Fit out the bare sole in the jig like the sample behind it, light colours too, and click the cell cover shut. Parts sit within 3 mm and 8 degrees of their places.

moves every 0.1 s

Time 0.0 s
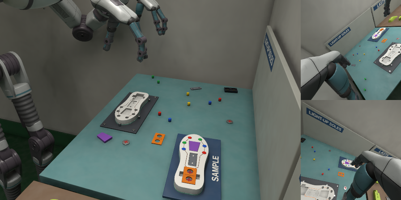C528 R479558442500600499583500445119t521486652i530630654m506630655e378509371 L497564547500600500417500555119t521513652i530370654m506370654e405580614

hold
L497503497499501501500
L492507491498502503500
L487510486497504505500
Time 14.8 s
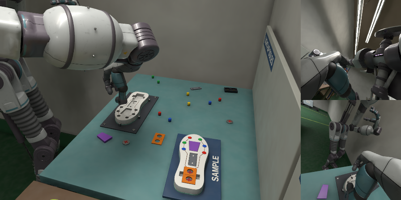C528 R469601437492600497447499585029t524524633i525592635m508554593e400519364 L389541542422499437447557563119t521513652i530370654m506370654e316603599

R492539469499480501500
R493534473499483501500
R494530478499486500500
R495523483499489500500
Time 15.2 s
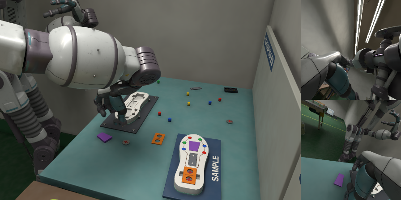C528 R466615425493600495428498569029t524524633i525592635m508554593e401524366 L389541542422499437447557563119t521513652i530370654m506370654e316603599

R496516488499492500500
R498508494
hold
hold
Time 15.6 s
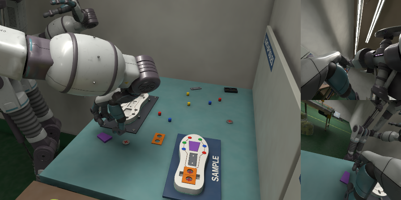C528 R465619422493600494423498564029t524524633i525592635m508554593e401526366 L389541542422499437448557563119t521513652i530370654m506370654e316603599

hold
R498502499499499500500
R495505499
R493508499500499500500
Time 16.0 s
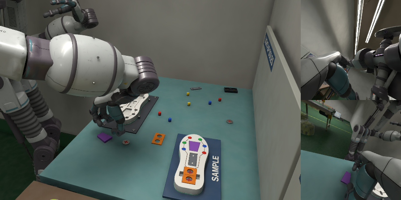C528 R464621422493600493423499563029t524524633i525592635m508554593e401526366 L389541542422499437447557563119t521513652i530370654m506370654e316603599

R492510498500498500500
R493512498500498500500
R495513499500498500500
R498513500
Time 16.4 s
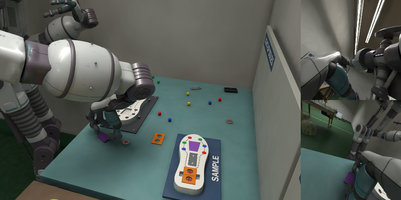C528 R461626421493600493421499561029t524524633i525592635m508554593e400527366 L389541542422499437447557563119t521513652i530370654m506370654e316603599

R500511500
R501508500
R500505500
R500502500
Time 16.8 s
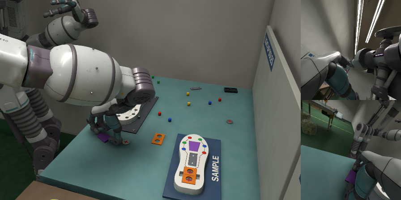C528 R461629421493600493421499561029t524524633i525592635m508554593e400529367 L389541542422499437448557563119t521513652i530370654m506370654e316603599

hold
hold
R500498500t501501500i500499500
R500496500
R500496500t500503500i500497500m500500497
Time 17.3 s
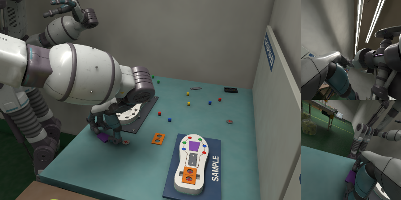C528 R461628421493600493421499561028t524525633i525591635m508554593e400529367 L389541542422499437447557563119t521513652i530370654m506370654e316603599

Rt500506499i501495499m500499496
Rt500502500i500498500m500500501
Rt500504501i500496501m500500502
Rt500500501i500499500
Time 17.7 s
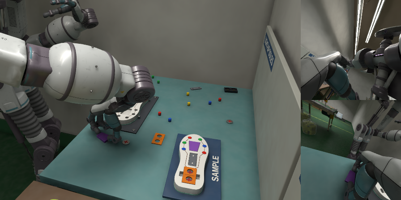C528 R461627421493600493421499561023t524528633i525588635m508554593e400529367 L389541542422499437448557563119t521513652i530370654m506370654e316603599

Rt500502499i500497499m500500498
Rm500499496
Rt500504499i500496500
Ri500495499m500500496
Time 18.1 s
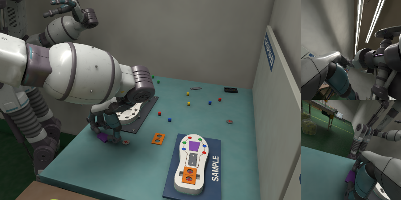C528 R461627421493600493421499561023t524528633i525588635m508553589e400529367 L389541542422499437447557563119t521513652i530370654m506370654e316603599

Rt501505499i501495499m500500496
Ri501494498m500500496
Rm500500496
R500500500
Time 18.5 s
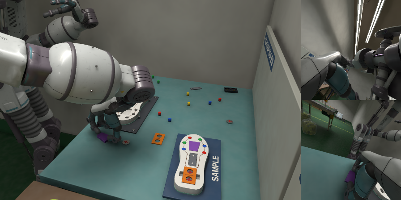C528 R461627421493600493421499561023t525528634i525588635m508554584e400529367 L389541542422499437447557563119t521513652i530370654m506370654e316603599

R500494500500501500500t500506498m500500496
R501488500500503500500
R501484500501506500500m500501497
R501484502501510500500
